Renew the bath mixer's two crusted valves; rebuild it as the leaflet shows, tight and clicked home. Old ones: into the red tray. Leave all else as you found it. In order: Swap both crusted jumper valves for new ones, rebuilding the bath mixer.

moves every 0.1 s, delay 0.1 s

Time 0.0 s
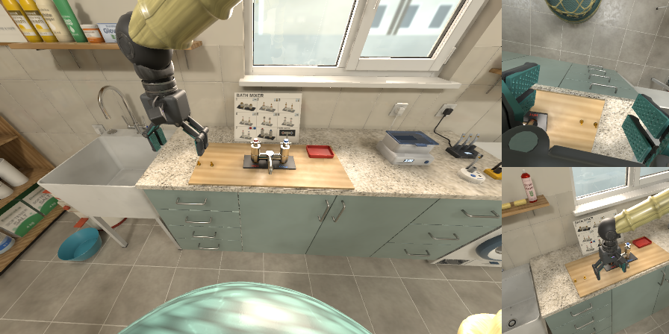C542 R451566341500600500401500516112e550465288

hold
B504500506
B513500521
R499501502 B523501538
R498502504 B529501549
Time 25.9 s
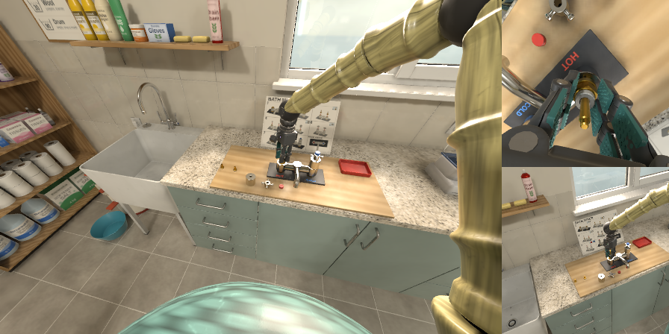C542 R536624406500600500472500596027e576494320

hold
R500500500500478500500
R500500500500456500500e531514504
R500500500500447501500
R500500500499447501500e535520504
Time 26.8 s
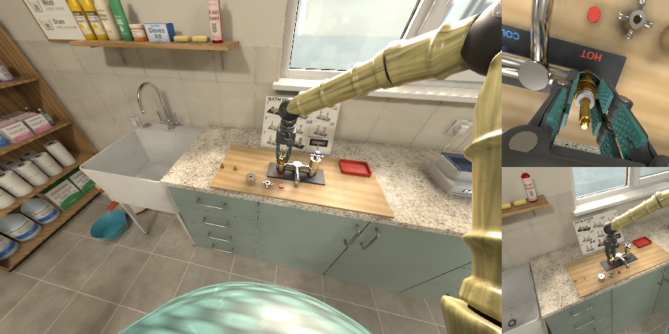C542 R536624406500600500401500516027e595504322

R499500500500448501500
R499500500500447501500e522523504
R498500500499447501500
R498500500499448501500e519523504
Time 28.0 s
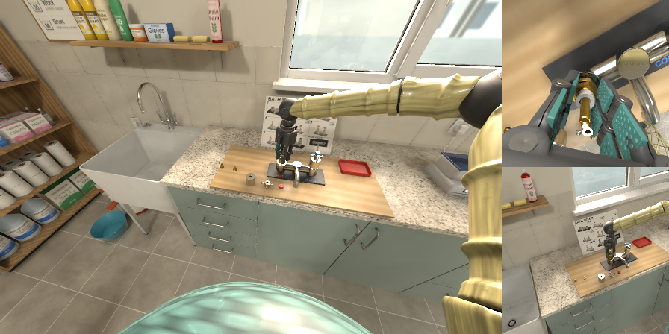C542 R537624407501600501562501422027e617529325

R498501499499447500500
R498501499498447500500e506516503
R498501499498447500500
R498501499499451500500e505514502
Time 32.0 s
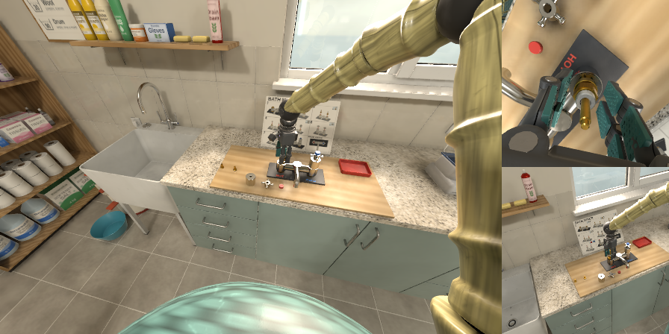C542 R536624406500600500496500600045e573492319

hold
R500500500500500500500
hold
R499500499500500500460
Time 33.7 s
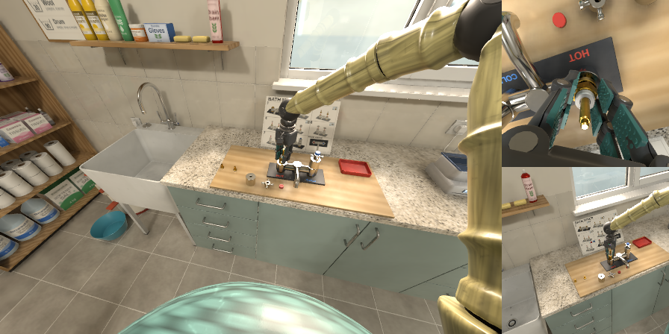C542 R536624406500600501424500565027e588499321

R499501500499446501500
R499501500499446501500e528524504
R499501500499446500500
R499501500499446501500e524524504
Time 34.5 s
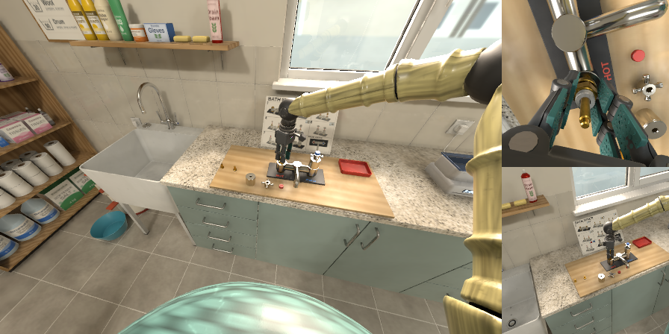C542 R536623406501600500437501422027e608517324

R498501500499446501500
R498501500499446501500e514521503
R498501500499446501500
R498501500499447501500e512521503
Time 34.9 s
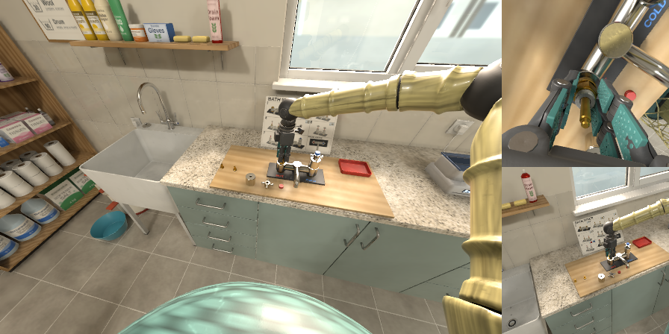C542 R536623407501600501513501401027e614525325

R498501499499447501500
R498501499499446501500e509517502
R498502499499446501500e508518503
R498502499499446500500
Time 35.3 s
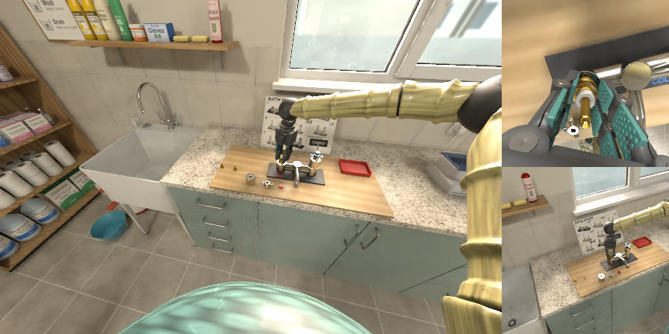C542 R536623407500600501580500440027e619532325

R498502499499447500500e506517503
R498502499498448500500
R499502499498457500500e504513502
R499502499499476500500
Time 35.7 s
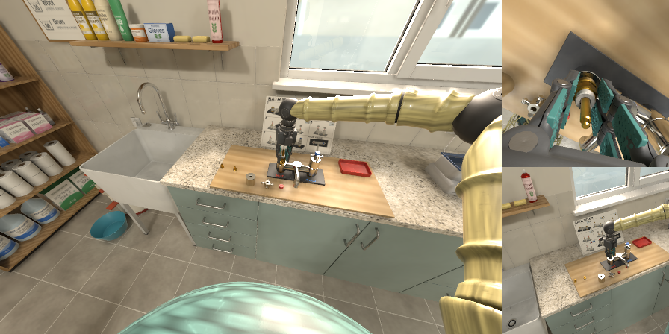C542 R536623407500600501599500515027e621538326

hold
hold
R499502499499500500518
hold
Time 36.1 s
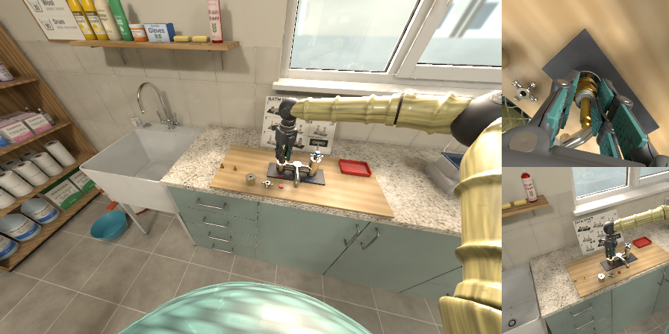C542 R536623407500600501593499536027e622540326

hold
R499500500
R499499500500501500500
R499499500500517500500
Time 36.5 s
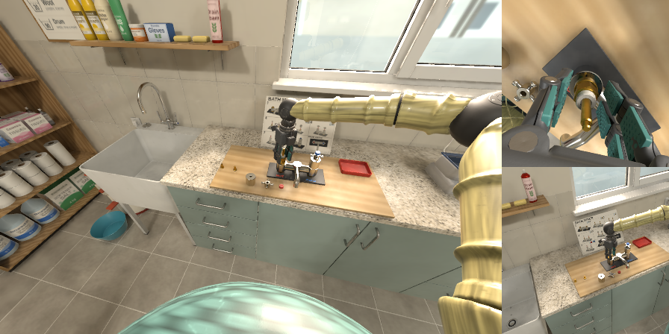C542 R536624406500600500593500536045e622540326

R500500500500537500500e497492499
R500500500501548500500
R500499500501552500500e495487498
R500499500500554500500
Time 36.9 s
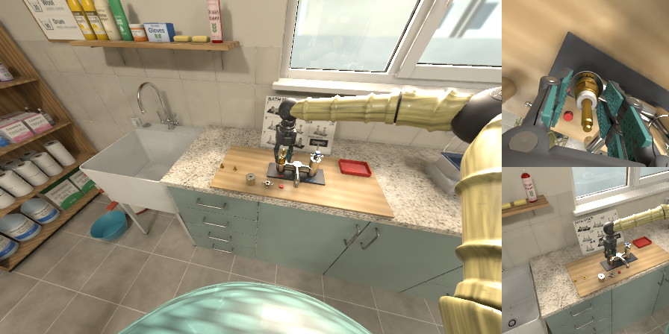C542 R536624406500600500600500490045e621537326

R500500500500554500500e493487499
R499499500500553499500
R500500499500552499500e491485499
R499498500500553500500
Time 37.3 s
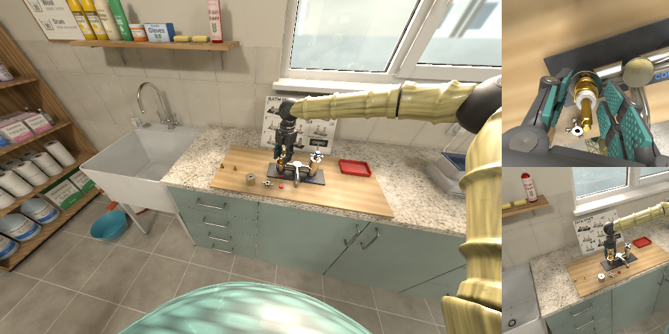C542 R536624406500600500553500415045e616529325

R500499500500553500500e491485498
R500499500500553499500
R500500499500553499500e488483498
R499499500501553500500
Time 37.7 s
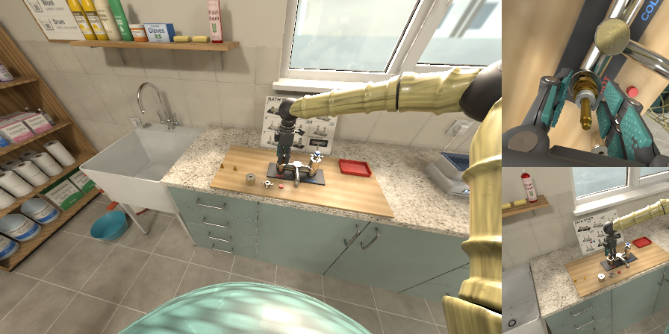C542 R536624406500600500485500401045e612523325

R500500500501553500500e486482497
R500499500500553500500
R499499500500552500500e482481497
R499499500500553499500
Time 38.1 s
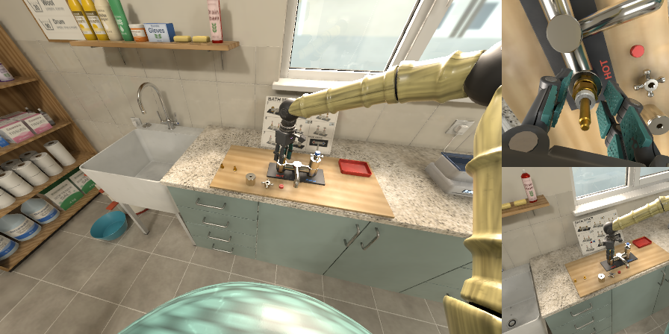C542 R536624406500600500419500442045e606515323

R500500499500553499500e479480497
R500499500500553500500
R500499500500553500500e476481497
R500499500500553499500
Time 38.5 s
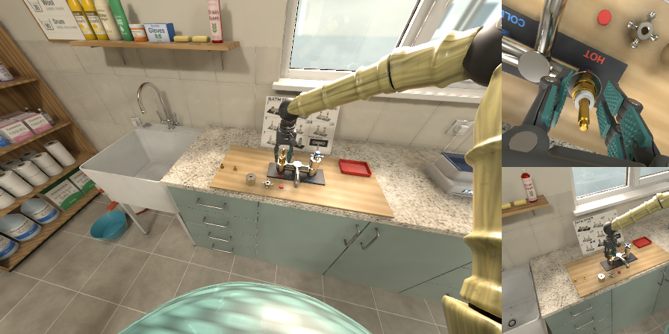C542 R536624406500600500402500518045e597506322

R499500500500553499500e471481496
R499499500501553500500
R500500499500553500500
R500499499500552500500e467484496
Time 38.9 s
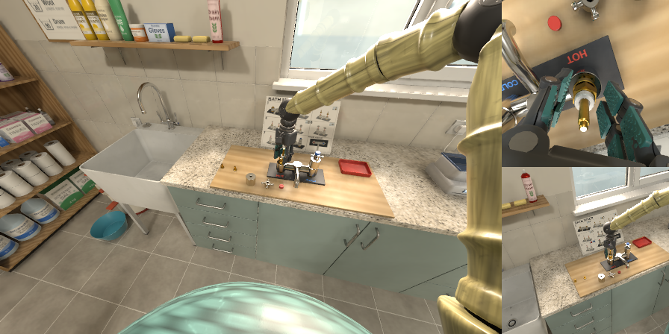C542 R536624406500600500446500584045e584498320

R499499500500552499500
R500499500500537499500e475491497
R500499500500515500500
R501500500500503500500
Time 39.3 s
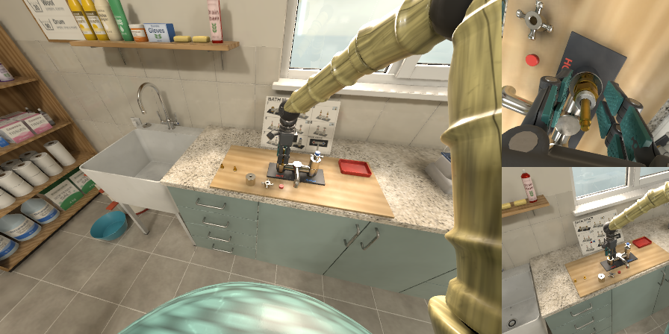C542 R536624406500600500513500599045e571492319

hold
R499500500500499500460
R499500500500500500460
R500500500500500500460
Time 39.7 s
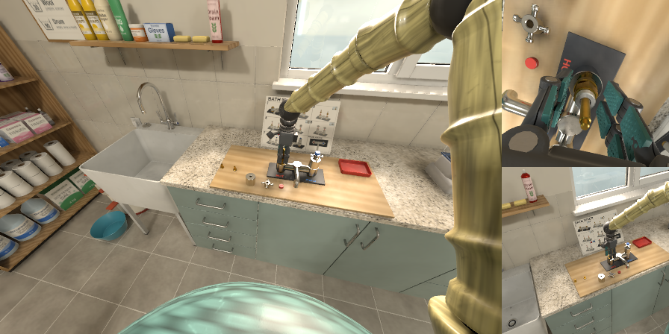C542 R536624406500600500516500599044e571492319

R500500499500500500490
R500500499500499500490
R500500499500484500490
R500500499500462500500
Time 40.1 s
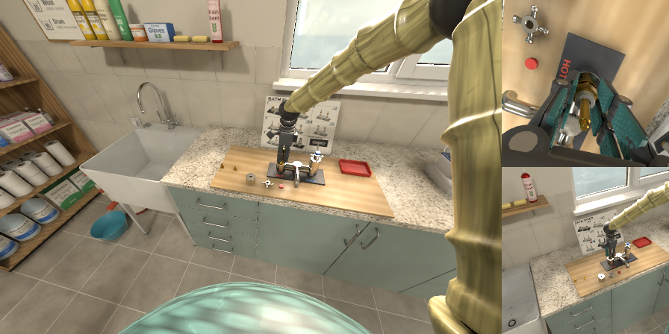C542 R536624406500600500515500599027e571492319

R500500499500450500500e536515504
R500500500500447501500
R500500500499446501500
R500500500499446501500e534520505
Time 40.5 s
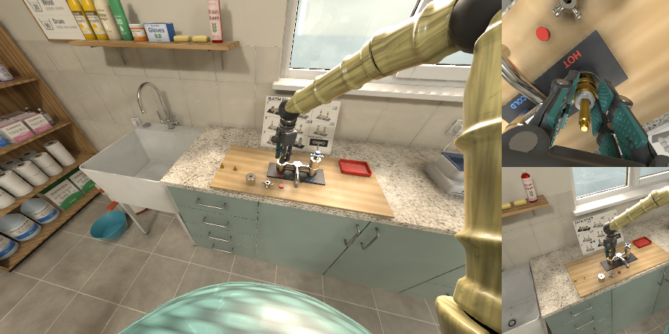C542 R536623406500600500451500587027e583497320

R500500500499446501500
R500501500499447501500e530523505
R499501500500447501500
R499501501500447501500e526523504
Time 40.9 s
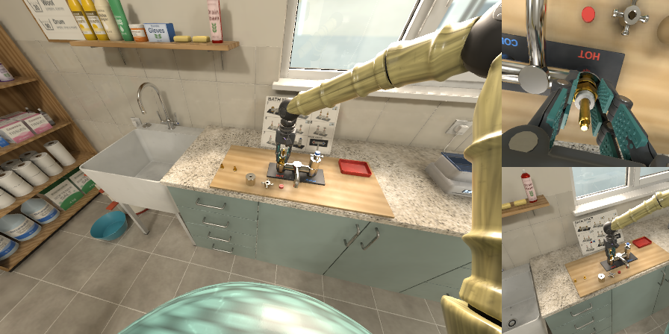C542 R536623406500600500401500515027e598507322

R499501501499447501500
R499501501499447501500e523524504
R499501500500446501500
R499501500500446501500e519522503
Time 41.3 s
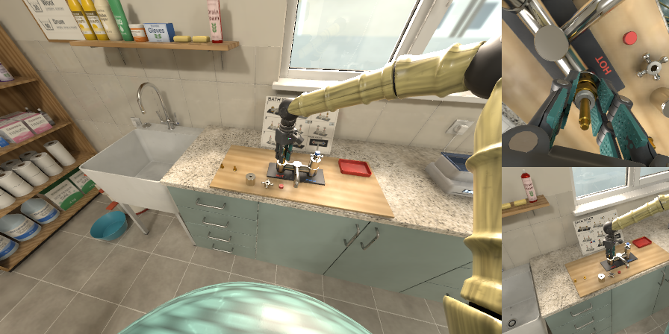C542 R536623406501600500415501448027e606514323

R498501500499446501500
R498501500499447501500e516522503
R498501500499447501500
R498501500499447501500e513520503
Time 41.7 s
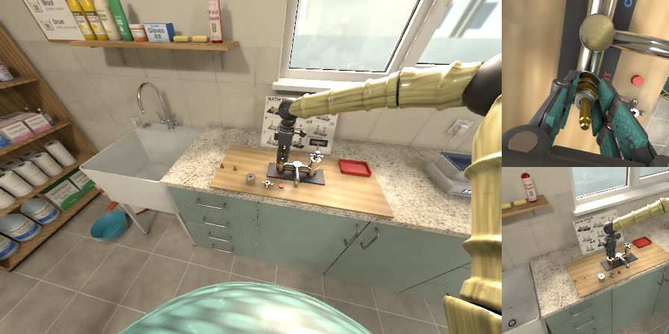C542 R537623406501600501479501402027e613523324

R498501500499447501500
R498501499499447501500e510519503
R498501499499447501500
R498501499498446501500e508518503
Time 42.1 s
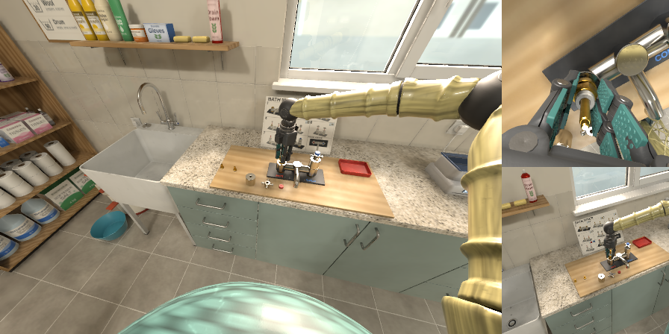C542 R537624407500600501556501417027e618530325

R498501499499446500500
R498502499499447500500e506517503
R498502499499448500500
R498502499499449500500e505515502
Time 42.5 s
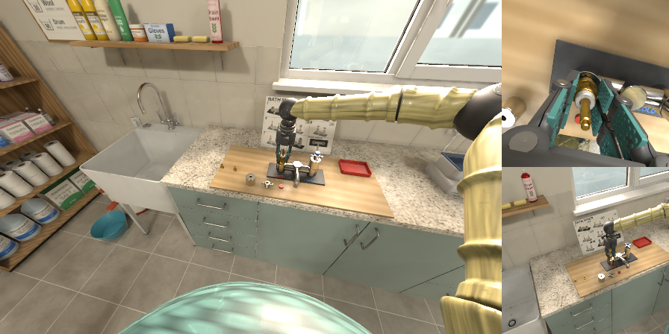C542 R536623407500600501600500493027e621538326

R498502499499462500500
R499502499499483500500
hold
hold
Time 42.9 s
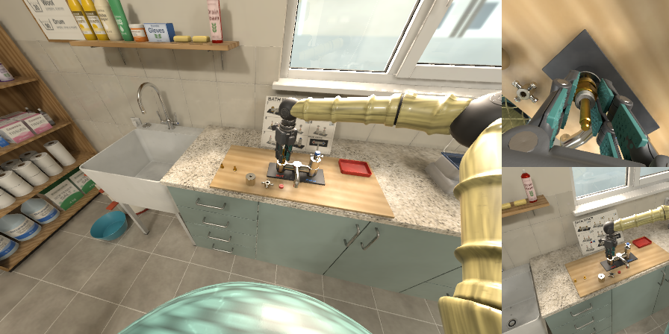C542 R536623407500600501593500536027e622540326

R499502499499501500518
hold
hold
hold
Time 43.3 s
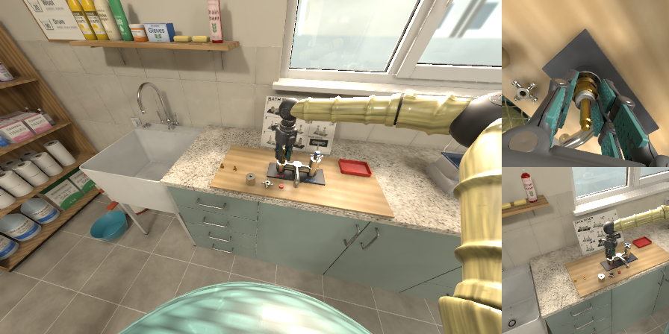C542 R536624407500600500593500536039e622540326

R499499499500505500500
R499499499500523500500e498496500
R499500500500541500500
R500500500500549500500e495489499
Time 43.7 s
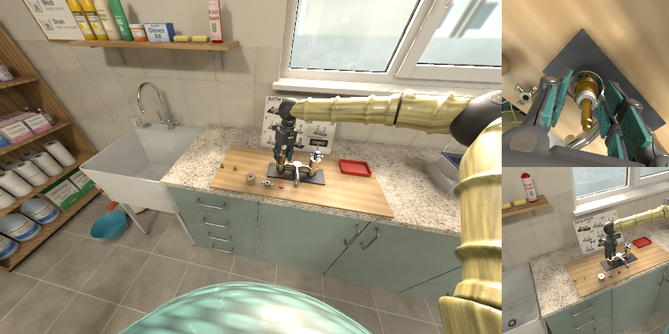C542 R536624406500600500598500521045e622540326

R500499500500550500500
R500499500500550500500e494487499
R500499500500550499500
R500500500500550499500e493487499
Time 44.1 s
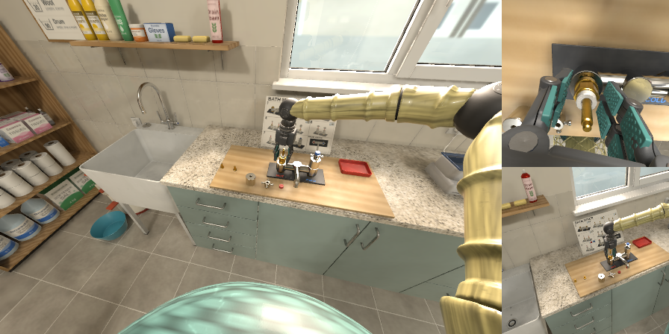C542 R536624407499600500586500449045e619534326

R499500499501549500500
R500499500501550500500e492486498
R500499500500551500500
R500500500500550499500e489485499
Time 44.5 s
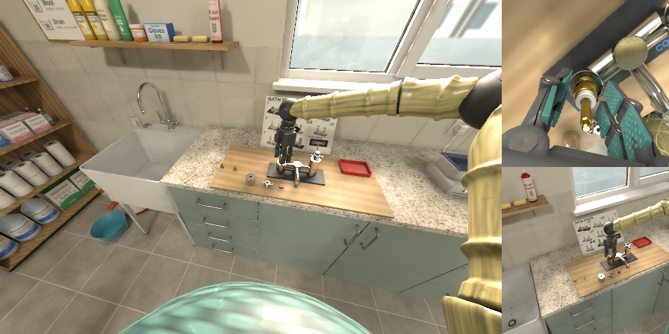C542 R536624406500600501527501404045e616528325

R499499500500550499500
R499499499500550500500e488484498
R500499500500549500500
R500500500500550500500e486483498
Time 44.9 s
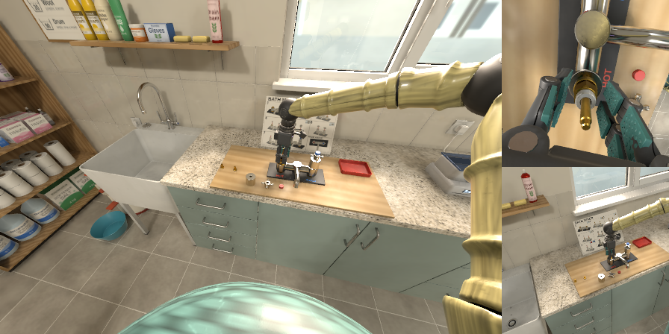C542 R536624406500600500445500416045e609519324

R500499500500551500500
R499499499500550500500e483481497
R500499499500550499500e482482497
R500500500500549499500
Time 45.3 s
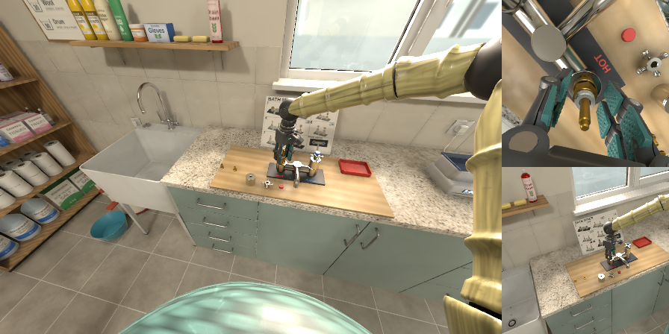C542 R536624406499600500405500469045e604513323

R500500501500550500500e478481497
R499499500500551500500e477481497
R500499499500545499500
R500499500500526499500
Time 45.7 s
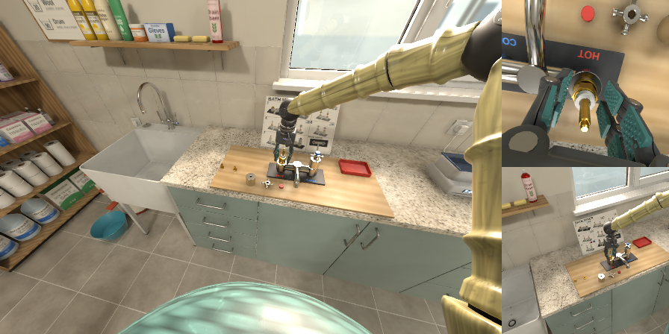C542 R536624406500600500410500543045e595504322

R499499500500508500500
R500500500
hold
R500500500500500500460
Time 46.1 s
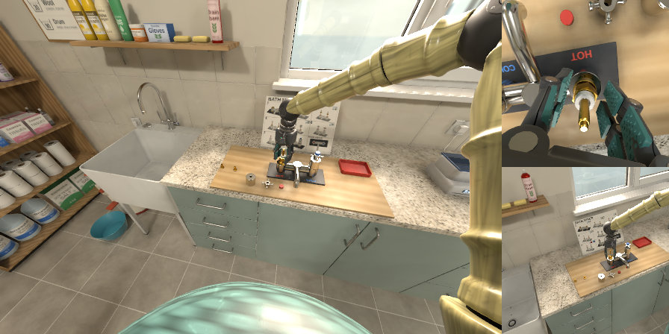C542 R536624406500600500422500563045e590502321

R499500500500500500460e502502500
R500500500500500500460e502502500
R500500500e501500500
R500500500501495500500e503501500
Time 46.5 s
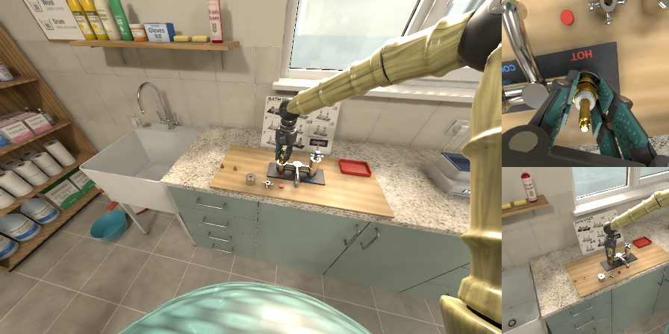C542 R536624406500600500422500563027e591502321

R499500500500476500500
R499500500500458500500e522517503
R500500500500450500500
R499500500500449501500e525522504
